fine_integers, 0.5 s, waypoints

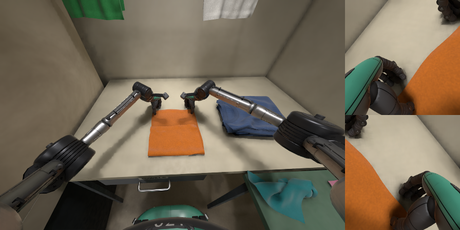R 635 -138 857, -6 -2 -100, 96 29 -6, 47, tips 15 16 125, 21 78 126, 4 78 126, -13 78 122, -28 80 109. L 635 63 857, -6 2 -100, -95 30 6, 46, tips 14 -16 125, 21 -78 125, 4 -78 125, -13 -78 121, -27 -80 109. Base. Head -3 41. Camera 119 -4 1343, 69 -4 -72, -5 -100 0
63463,-13766,85685,-18556,-24904,743,4672,1488,1618,12478,2104,7779,12555,368,7800,12553,-1260,7830,12160,-2761,7987,10924,63539,6287,85729,18359,-25019,-761,4635,1447,-1630,12462,2115,-7768,12535,380,-7763,12505,-1279,-7826,12147,-2740,-8029,10913,0,0,0,-514,7222

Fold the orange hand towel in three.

63279,-13806,85412,-18564,-24933,754,4295,1485,1905,12478,2092,7457,12544,368,7498,12543,-1259,7530,12160,-2761,7787,10924,63445,6320,85498,18362,-25059,-765,4352,1546,-1830,12461,2110,-7463,12528,380,-7563,12505,-1279,-7526,12147,-2739,-7730,10913,-57,51,0,-513,7217
